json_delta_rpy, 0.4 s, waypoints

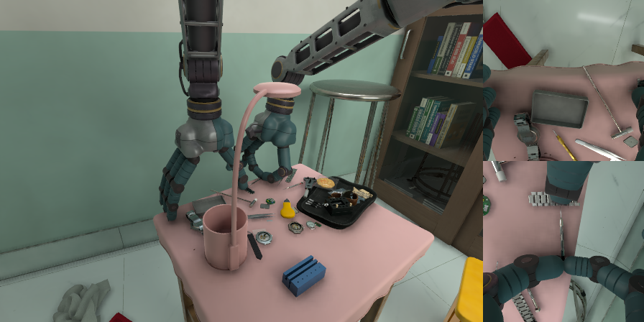R 869 -178 4, 0 19 -98, 93 37 7, 0, tips 0 -14 208, 37 124 232, 0 11 211, -37 124 233. L 815 26 28, 2 2 -100, 15 -99 -2, 202, tips 0 120 232, 37 -117 235, 0 -117 234, -37 -117 235. Camera 225 159 444, 82 -33 -46, -37 -93 1

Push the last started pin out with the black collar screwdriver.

{"right": {"position": {"x": -0.3, "y": 3.4, "z": -1.5}, "thumb": {"thumb_x": 0.0, "thumb_y": 7.1, "thumb_z": -4.1}, "index": {"index_x": 0.0, "index_y": 0.4, "index_z": -0.2}, "middle": {"middle_x": 0.0, "middle_y": -13.0, "middle_z": -8.1}, "ring": {"ring_x": 0.0, "ring_y": -0.1, "ring_z": 0.1}}, "left": {"position": {"x": -8.1, "y": 8.8, "z": -18.9}, "rotation": {"roll": 7.1, "pitch": 1.9, "yaw": 0.7}, "grip": 0.95, "thumb": {"thumb_x": 0.0, "thumb_y": -14.0, "thumb_z": 5.9}, "index": {"index_x": 0.0, "index_y": -0.1, "index_z": 0.0}, "middle": {"middle_x": 0.0, "middle_y": 0.1, "middle_z": 0.0}, "ring": {"ring_x": 0.0, "ring_y": 0.6, "ring_z": -0.4}}}
